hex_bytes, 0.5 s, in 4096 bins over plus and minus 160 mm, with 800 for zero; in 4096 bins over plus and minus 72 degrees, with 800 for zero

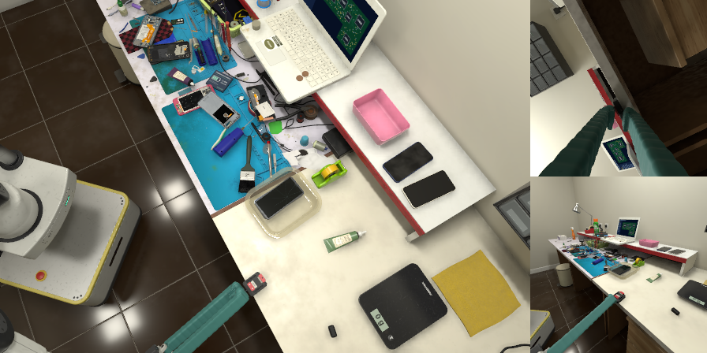R -67 1166 76, 76 -6 65, -33 82 46, 18. Camera 1179, 1 93 36, 100 -1 0

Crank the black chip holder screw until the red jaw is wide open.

8117F486781F7FE8DEE84
